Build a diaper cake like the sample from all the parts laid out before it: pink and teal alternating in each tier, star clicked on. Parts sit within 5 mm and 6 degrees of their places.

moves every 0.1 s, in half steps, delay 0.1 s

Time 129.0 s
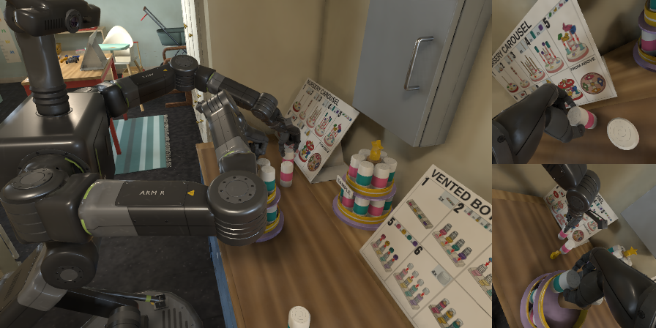C532 R499618443500600500572500569026t515518624i515574625m506545562r490542556l478542551e493582348 L536643501500600500417500444023t515481625i515428625m506456572r490460564l479461558e444573516

R499464496m500499502r500500502l500499501 L482420485500492500500i501511498m500500497r500500497e495454497
R502444487500502500500t500495500i500506500m500499506r500500504l500499504 L464414465500482500500m500500497r500500497l501500498
R504438472500504500500m500499509r500499503l500499503 L444420451501472502500t501489498i501511498m500500497r500500497l500500498
R510456440500508500500m500499507r500499506l501499505 L434428437501464502500t502487497i502513497m500500497r500500497l500500498
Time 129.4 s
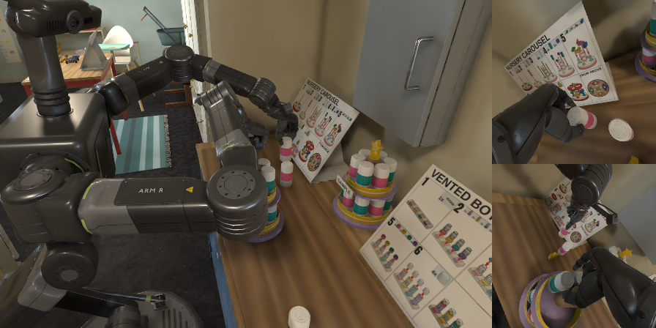C532 R499609441500600500573500568034t515513624i515581625m506543568r490541559l478541554e493578347 L530627495500600499424500435022t515480624i515429625m506456568r490460561l479460555e442563516

R518486410500512500500m500500505l500500503 L428432433501462502500t502486497i502514497m500500497l500500498
R524506390500516500500m500500503r500500504l500500503e481510401 L428434431501460502500t501486497m500500497r500499497l500499498
R524514383500516500500m500501502r500500502l500500502e472512393 L427432429501460502500m500500497l500499498
R522516384500516500500r500500502e465516391 L428432431501460502500m500499498l500499498
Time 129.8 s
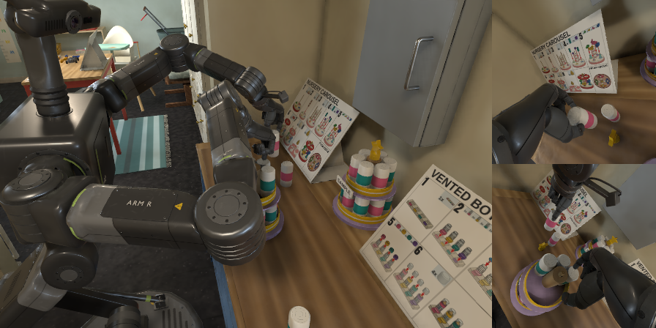C532 R503608424500600500578500562036t515512624i515582625m506543573r490541564l478540557e491578334 L519615484501600500441500419021t515479624i515429625m506456565r490459558l479459553e441556513

R522518384500516500500e458516396 L426434433501462502500
R522518386500516500500 L426434433501462502500r499499499l500499499e506448454
R522516386498516501500l501499501 L426432431501460502500e498428442
R522516386498516501500 L428436431501460502500e489410426
